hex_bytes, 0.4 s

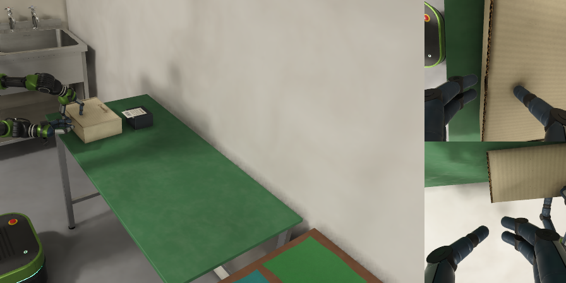R -602 949 1608, 77 7 64, -64 0 77, 17, tips 0 -18 145, 12 17 147, -12 16 147. L -629 977 1760, 17 98 13, 76 -22 62, 50, tips 0 35 145, 12 -33 147, -12 -33 146. Base. Camera 1071, 4 52 85, 100 -9 0

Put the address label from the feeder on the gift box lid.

800800800800800800DE380080080080080080080080080081F82E6B480080080099C800800800800800800800800800800800800
